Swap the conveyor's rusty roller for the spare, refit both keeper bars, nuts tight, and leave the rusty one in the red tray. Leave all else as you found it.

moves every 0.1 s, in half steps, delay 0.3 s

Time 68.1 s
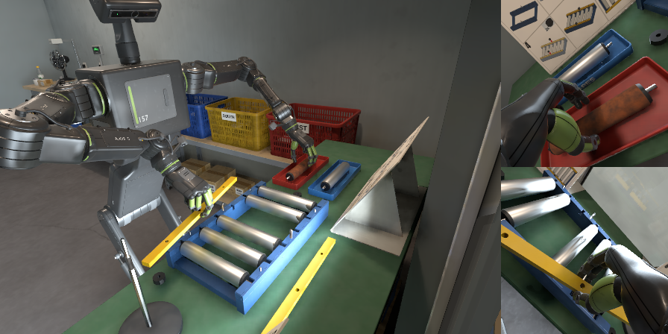C525 R457612419500600500592500460017t515530625i524562625m506561625r490543556l478541551e394536369 L547626524500600500421500561054t515487624i524419625m506419625r490459565l478461558e490539594

L573492444e559514442
L565496450e552506443
L558494458e545508443
L548498464
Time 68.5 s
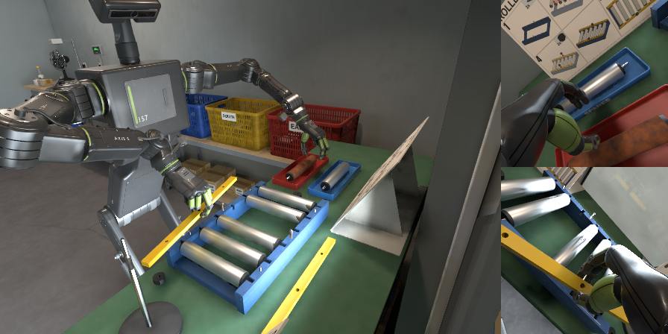C525 R456612419500600500592500460017t515530625i524562625m506561625r490543556l478541551e394536369 L558617515500600500420500560054t515487624i524419625m506419625r490460566l479461560e497541588

L540502470
L529510478
L517514487
L508510494
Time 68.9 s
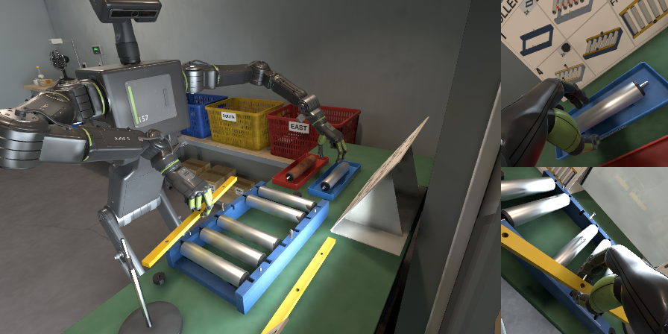C525 R457612419500600500592500460017t515530625i524562625m506561625r490543556l478541551e394536369 L571617506500600500420500560054t515487624i524419625m506419625r490460566l479461560e506543576

hold
hold
hold
hold
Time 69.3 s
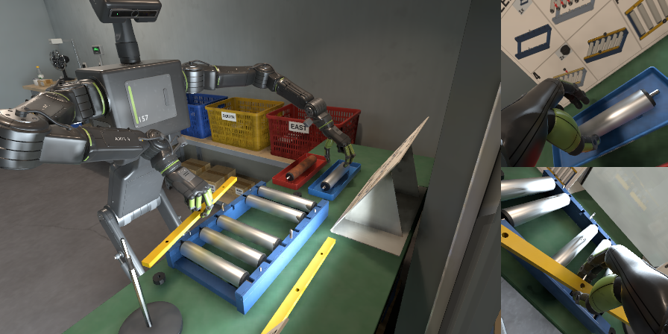C525 R457612419500600500592500460017t515530625i524562625m506561625r490543556l478541551e394536369 L577620502500600500420500560054t515487624i524419625m506419625r490460566l479461560e509545571

L495518496
L494538495500498500500
L496546495
Rt500521493 L497542500
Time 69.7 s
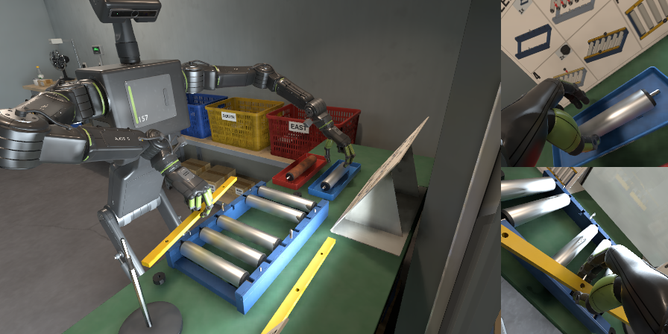C525 R456612419500600500592500460017t515530625i524562625m506561625r490543556l478541551e394536369 L576620502500600500420500560054t515487624i524419625m506419625r490460566l479461560e509545571

L497536500
L498524501
L497512500
hold
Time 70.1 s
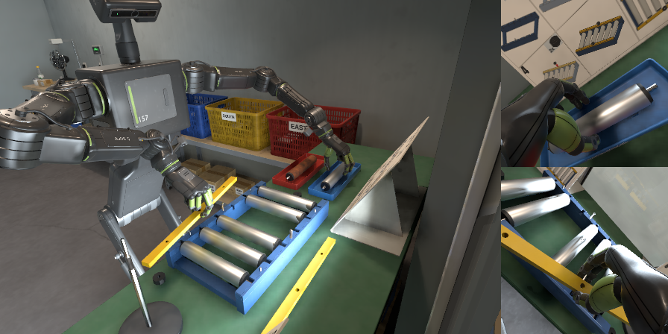C525 R457612419500600500592500460017t515530625i524562625m506561625r490543556l478541551e394536369 L576629501500600500420500560054t515487624i524419625m506419625r490460566l479461560e511548568

hold
Lt500495500i500505500m500505500
hold
Lt500495500i500505500m500505500
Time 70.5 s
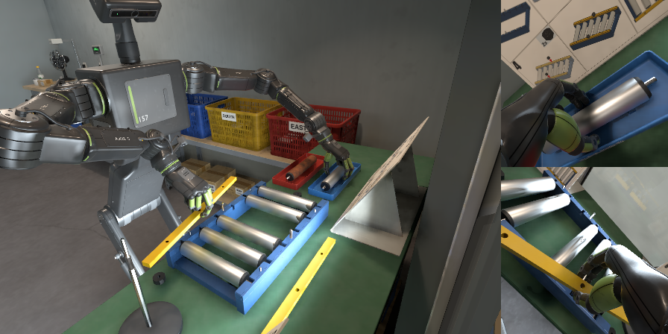C525 R456612419500600500592500460017t515530625i524562625m506561625r490543556l478541551e394536369 L576633501500600500420500559054t515487624i524419625m506419625r490460566l479461560e511550566

Lt500496500i500505500m500505500
Lt500496500i500505500m500505500
Li500505500m500505500
Lt500496500i500505500m500505500
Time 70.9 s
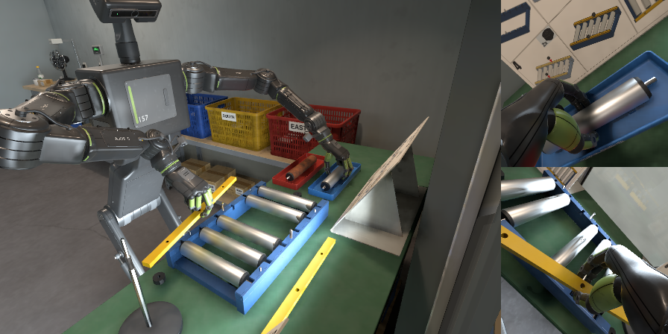C525 R457612419500600500592500460017t515530625i524562625m506561625r490543556l478541551e394536369 L576633501500600500420500559043t515482624i524424625m506424625r490460566l479461560e511550566

Li500502499m500502499
Lt501485497i499507498m500507497r500499498l500500498
Lt502474493i498512497m500511496r500500497
Lt502472492i498513497m500513496r500500497l501500497
Lt502472491i498515496m499514495r500500497
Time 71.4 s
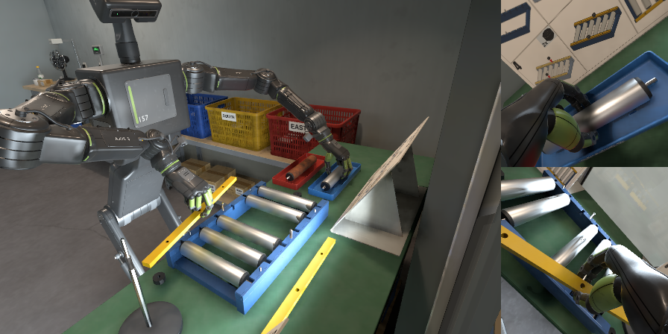C525 R457612419500600500592500460017t515530625i524562625m506561625r490543556l478541551e394536369 L576633501500600500420500559037t515480625i524429625m506428625r490460566l479461560e511550566

Lr500500497l501500498
Lr500500497l500500498
Lr500500497l500500498
L497492500
L497474500r500499497l500499498
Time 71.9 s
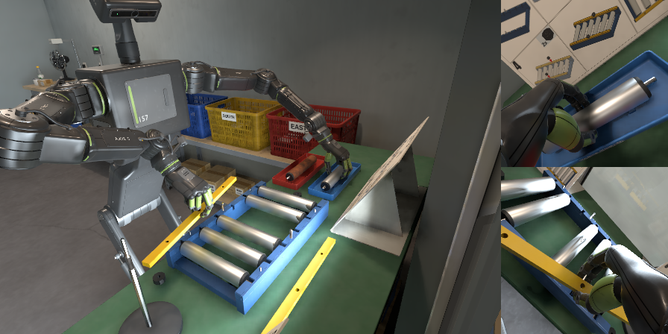C525 R456612419500600500592500460017t515530625i524562625m506561625r490543556l478541551e394536369 L576633501500600500420500560034t515478624i523429625m506429625r490460562l479461556e511550566

L497450500500502500500
L497428500500508500500e497472515
L495414496500514500500r499499499l500499498e497468515
L482412483500526500500
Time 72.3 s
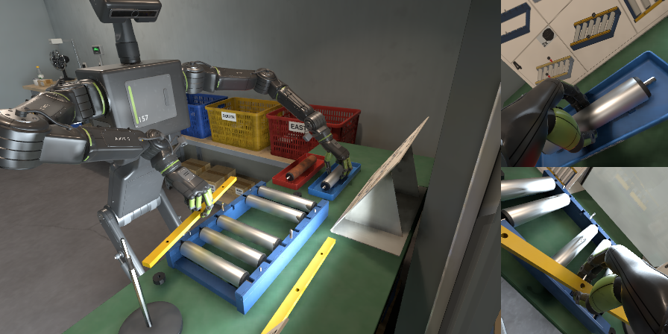C525 R457612419500600500592500460017t515530625i524562625m506561625r490543556l478541551e394536369 L576632502500600500420500559034t515478624i523429625m505429625r490460559l479460554e511549567

L468424472500536500500
L452454454500540500500r500498499
L439480441500538500500
L431494432501538502500
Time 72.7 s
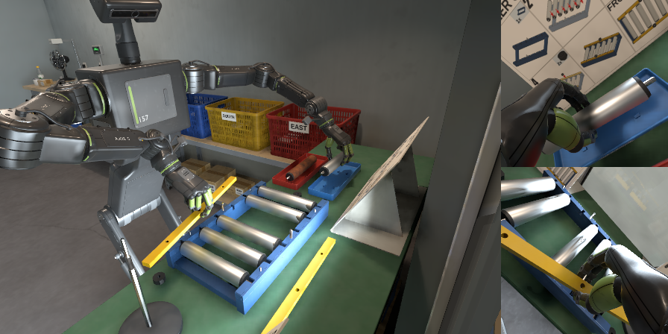C525 R456612419500600500592500460017t515530625i524562625m506561625r490543556l478541551e394536369 L576618501500600500424500565034t515478624i523429625m505429625r490459557l479459552e509543571

L431496432500538500500
L429496433500540500500
L431496437500540500500e515500471
L432494434498540501500e518500464
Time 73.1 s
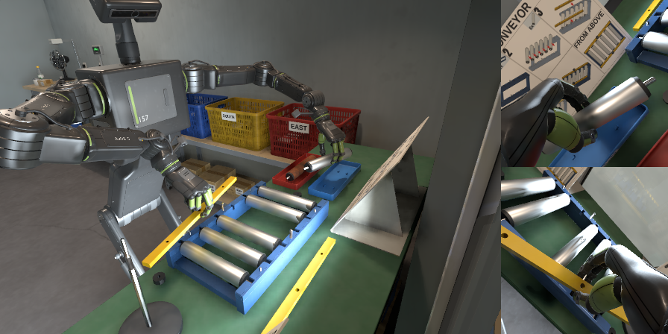C525 R457612419500600500592500460017t515530625i524562625m506561625r490543556l478541551e394536369 L563610489500600500449500586034t515478624i523429625m505429625r490457556l478459551e510543570

L432494434498538501500e516506462
L432496434500538500500e517510457
L430496435500540500500e518510451
L430496435500538500500e517508449
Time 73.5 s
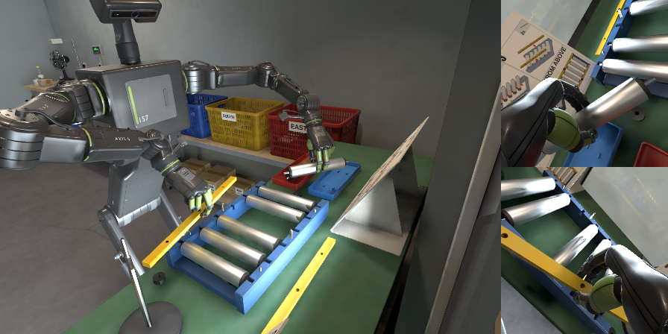C525 R456612419500600500592500460017t515530625i524562625m506561625r490543556l478541551e394536369 L549611475500600500477500597034t515478624i523429625m505429625r490457556l478459551e513543565

L430496435500538500500e516508445
L432496434500540500500e515508438
L433496435501540502500e513510432
L432496434500538503500e511510429
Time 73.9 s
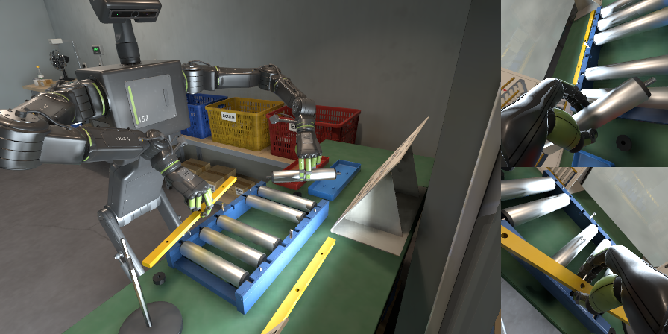C525 R457612419500600500592500460017t515530625i524562625m506561625r490543556l478541551e394536369 L534611461500600500505500600034t515478624i523429625m505429625r490457556l478459551e516545555

L430494435498538501500
L431494437500538500500
L434496437500536500500
L439498443500528500500
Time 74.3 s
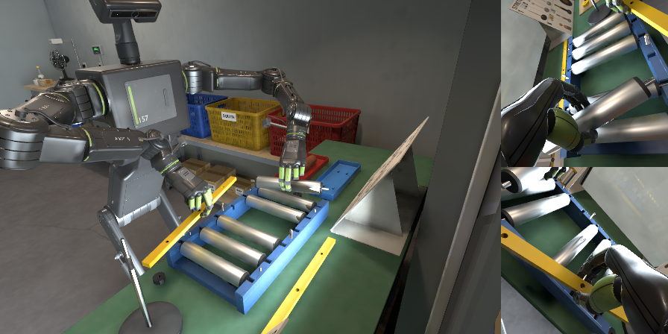C525 R457612419500600500592500460017t515530625i524562625m506561625r490543556l478541551e394536369 L520611447499600501534500594034t515478624i523429625m505429625r490457556l478459551e519547541

L447498450499516498500
L456504458499506498500e494504452
L464512470498502501500e494506462
L478518484e495510476
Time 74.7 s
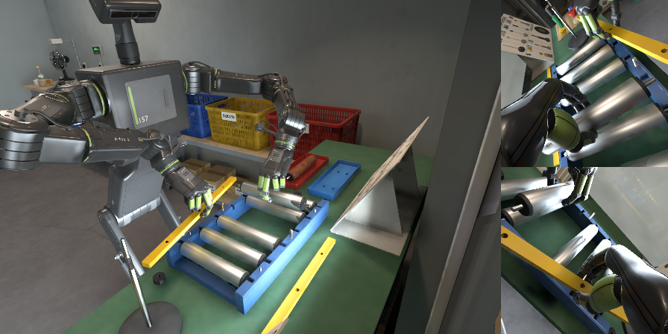C525 R456612419500600500592500460017t515530625i524562625m506561625r490543556l478541551e394536369 L506611433499600501557500582034t515478624i523429625m505429625r490457556l478459551e519550525

L491520494
Rt499521493m499486493 L497510500
hold
hold
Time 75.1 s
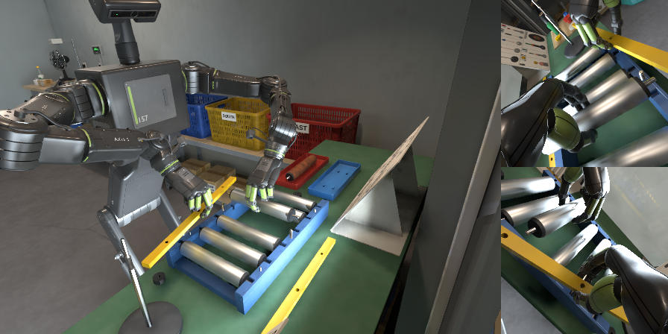C525 R456612419500600500592500460017t515530625i524562625m506561625r490543556l478541551e394536369 L499613426499600500560500580034t515478624i523429625m505429625r490457556l478459551e517551518

hold
hold
L500496503
hold
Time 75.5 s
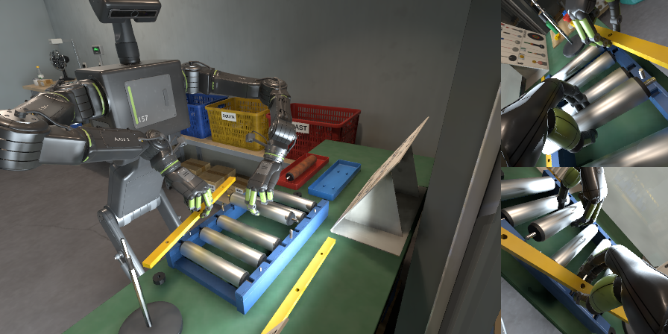C525 R456612419500600500592500460017t514530625i523562625m505561625r490543556l478541551e394536369 L499616426499600500560500580034t515478624i523429625m505429625r490457556l478459551e517552518

L498498504
hold
hold
hold
L500502503
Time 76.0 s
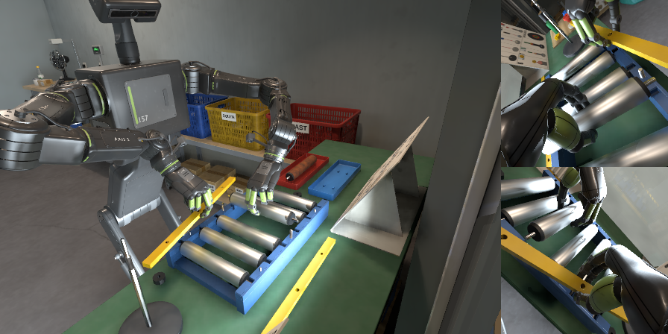C525 R456612419500600500592500460017t514530625i523562625m505561625r490543556l478541551e394536369 L499616426499600500560500580034t515478624i523429625m505429625r490457556l478459551e517552518

L501508504500502497500
L501514504
L498516504
L497516502
L498514501
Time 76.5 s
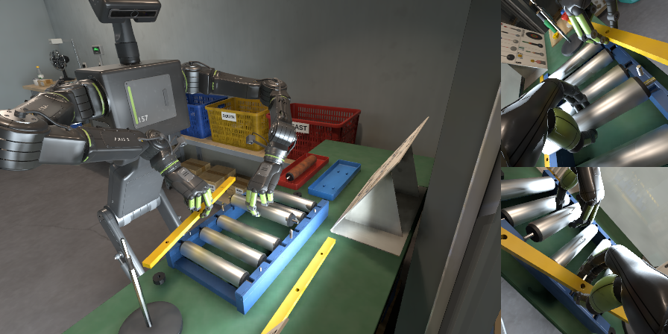C525 R456612419500600500592500460017t514530625i523562625m505561625r490543556l478541551e394536369 L499618427500600500560500580034t515478624i523429625m505429625r490457556l478459551e517553518

L498516501
L500516503t501473492i499515497l500499500
L500512503
L498508501
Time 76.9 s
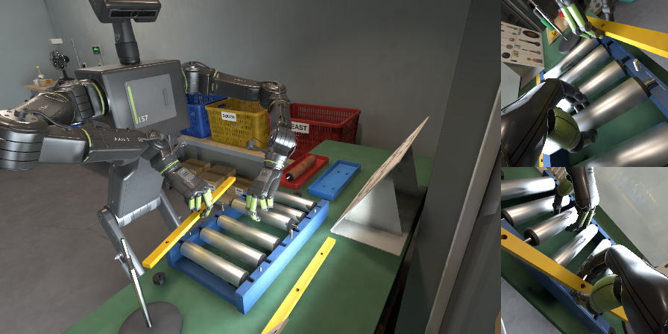C525 R456612419500600500592500460017t514530625i523562625m505561625r490543556l478541551e394536369 L499622427500600501560499580034t515478624i523429625m505429625r490457556l478459551e516555517

L498506501
L498506501
L498506501
L500504503
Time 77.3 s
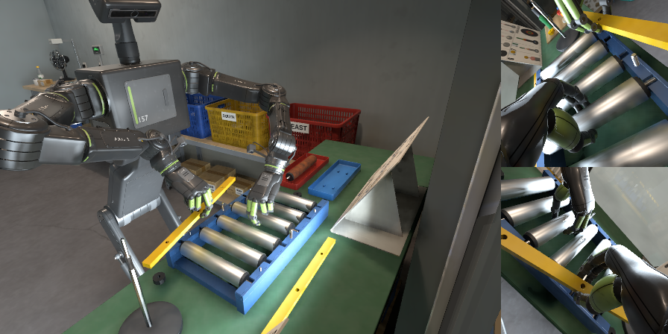C525 R456612419500600500592500460017t514530625i523562625m505561625r490543556l478541551e394536369 L499625427500600500560500580034t515478624i523429626m505429625r490457556l478458551e516557517

L500500503
hold
hold
L498502501t500486497i500508498m500507498
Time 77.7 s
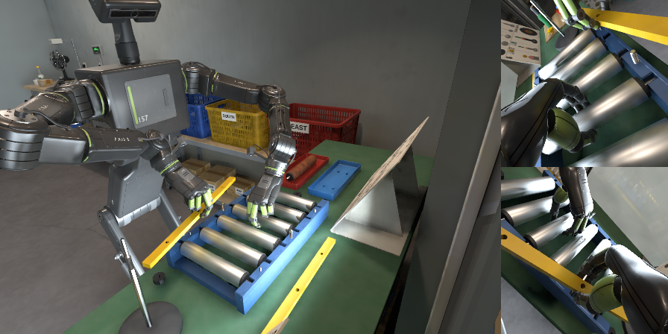C525 R456612419500600500592500460017t514530625i523562625m505561625r490543556l478541551e394536369 L499627427500600500560500580034t515478624i523429626m505429625r490457556l478458551e516558517

Lt500499500i500501500m500501500
Lt500502500i500498500m500498500
L498500504t500503500i500495500m500496500
Rt501521493m500486492 Lt500507500i500492500m500492500r500501502l500501501
Lm500493500r500500504l501503503
L498498501t500503500i500497500m501497500r500501504l500501504
Lr500503504l500501503
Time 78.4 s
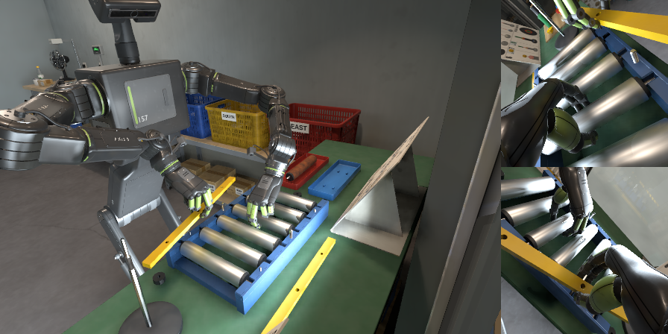C525 R456612419500600500592500460017t514530625i523562625m505561625r490543556l478541551e394536369 L499627427500600500560499580039t515481624i524427626m506427625r490457556l478458551e515559517

L498492501r500503504l501501505
L498480501r500501505
L498470501l501500504e506482501
L498470501r500500502l500500502e506480501
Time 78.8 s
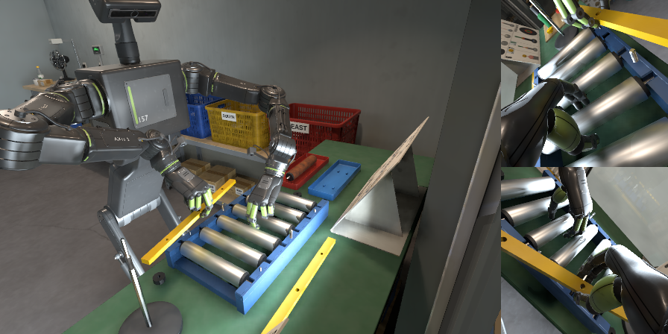C525 R456612419500600500592500460017t514530625i523561625m505561624r490543556l478541551e394536369 L499627427500600500560500580050t515486624i524421626m506422625r490459560l478460554e515559517

L500466503r500500501e504484502
L500456503e505478504
L504452509500490500500
L510454520500476500500
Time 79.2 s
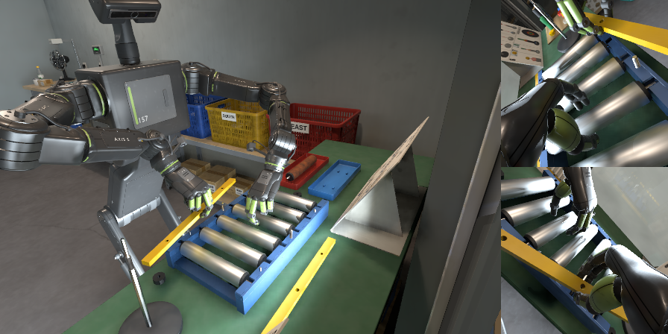C525 R456612419500600500592500460017t514530625i523561625m505561624r490543556l478541551e394537369 L499623427501600500560499580050t515486624i524421626m507421625r490460565l479461559e516556517

R504494509500502500500 L517460529498466501500
R514490522500508500500 L524472537498464501500
R523488533500512500500 L529484541500462500500t500497500i500502500m500501500
R526488538500514500500 L530490543500462500500t501490499i500505499m500504499r500500499l500500499
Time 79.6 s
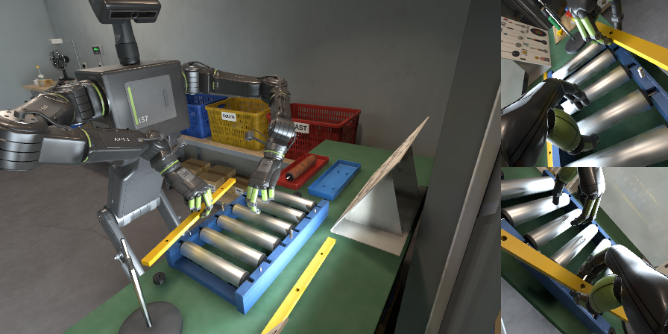C525 R456612418500600500592500460017t514530625i523561625m505561624r490543556l478541551e394537369 L500614429501600500554499584050t515486624i524421626m507421625r490460566l479461560e518550521

R526488538498516501500e569502531 L528492544500462500500t500496500i500502500m500502500r499500500l501500500e500478550
R526486538498516501500e568498533 L528494544500462500500t501489498i500506499m500506499r500500498l500500498
R528486539499516498500t502522493m500487494e564500534 L528494544500462500500t500503500i500499500m500500501r500500501l500500501
R526488538500516500500 L528496544500462500500l500500501
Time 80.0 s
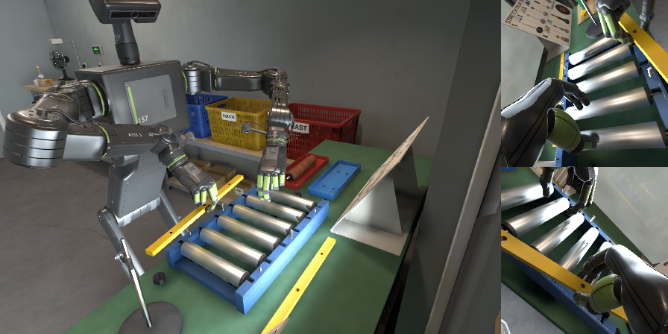C525 R461611424500600501588500453017t514530625i523561625m505561624r490543556l478541551e403538372 L506610437500600500528500596044t515482624i524423625m506423625r490460566l479461559e519545533

R525490536500514500500 L527494542500462500500
R523496533500512500500 L527492542500460500500
R515506523 L527494542502462499500m500499500
R509514511 L529494541502462499500
